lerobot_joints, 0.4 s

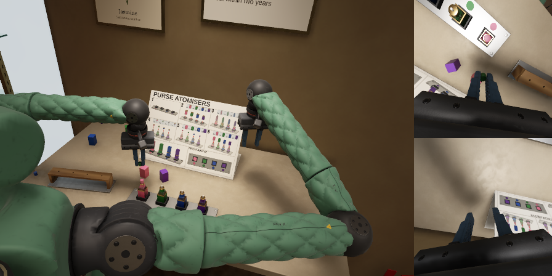R joints -24 82 46 114 91 -112 20, 529 -665 1032, 0 0 -100, 0 100 0, 40. L joints 93 4 -85 109 -86 93 -76, 526 -250 968, 0 0 -100, 1 100 0, 12. Torso joints 564. Base. Camera -342 -317 1638, 82 -17 -54, -16 -99 6
{"right_j1.pos": -24.2, "right_j2.pos": 81.8, "right_j3.pos": 45.6, "right_j4.pos": 114.5, "right_j5.pos": 91.4, "right_j6.pos": -111.9, "right_j7.pos": 19.9, "right_grip.pos": 37, "left_j1.pos": 93.4, "left_j2.pos": 4.4, "left_j3.pos": -85.5, "left_j4.pos": 109.1, "left_j5.pos": -85.8, "left_j6.pos": 93.3, "left_j7.pos": -75.6, "left_grip.pos": 11, "t1.pos": 564.4, "forward.pos": 0.0, "left.pos": 0.0, "turn_left.pos": 0.0}

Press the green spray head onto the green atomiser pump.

{"right_j1.pos": -24.2, "right_j2.pos": 81.9, "right_j3.pos": 45.6, "right_j4.pos": 114.5, "right_j5.pos": 91.5, "right_j6.pos": -111.9, "right_j7.pos": 20.0, "right_grip.pos": 37, "left_j1.pos": 94.1, "left_j2.pos": -3.2, "left_j3.pos": -84.8, "left_j4.pos": 109.6, "left_j5.pos": -84.9, "left_j6.pos": 93.0, "left_j7.pos": -67.6, "left_grip.pos": 0, "t1.pos": 564.4, "forward.pos": 0.0, "left.pos": 0.0, "turn_left.pos": 0.0}
